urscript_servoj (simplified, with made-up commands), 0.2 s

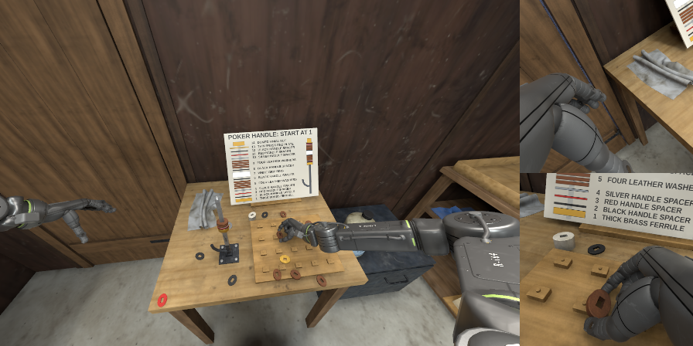R joints 65 61 -107 110 -1 -24 131, 485 -173 22, 9 60 -79, 99 -15 0, 19, tips 13 17 105, 13 61 106, 5 37 63, -8 34 56, -18 33 50. L joints 110 78 -120 93 117 -44 -6, 521 370 202, -9 -33 -94, -97 26 0, 81, tips 13 10 103, 18 -89 104, 3 -90 105, -11 -90 102, -24 -88 86. Torso joints 719. Base. Camera 137 -17 622, 77 -16 -62, -21 -98 0
right: servoj([1.1302, 1.0722, -1.8700, 1.9149, -0.0166, -0.4166, 2.2848])
right: rq_move(194)
right: set_thumb([0.013, 0.017, 0.105])
right: set_index([0.013, 0.061, 0.106])
right: set_middle([0.005, 0.037, 0.063])
right: set_ring([-0.008, 0.034, 0.056])
right: set_little([-0.018, 0.033, 0.050])
left: servoj([1.9208, 1.3601, -2.0926, 1.6311, 2.0475, -0.7602, -0.1073])
left: rq_move(0)
left: set_thumb([0.013, 0.010, 0.103])
left: set_index([0.018, -0.089, 0.104])
left: set_middle([0.003, -0.090, 0.105])
left: set_ring([-0.011, -0.090, 0.102])
left: set_little([-0.024, -0.088, 0.086])
set_torso([0.719])
set_base([0.000, 0.000, 0.0000])

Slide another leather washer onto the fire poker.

right: rq_move(244)
right: set_thumb([0.013, 0.025, 0.103])
right: set_index([0.014, 0.053, 0.104])
right: set_middle([0.005, 0.037, 0.061])
right: set_ring([-0.008, 0.034, 0.054])
right: set_little([-0.018, 0.033, 0.049])
set_base([0.000, 0.000, 0.0003])
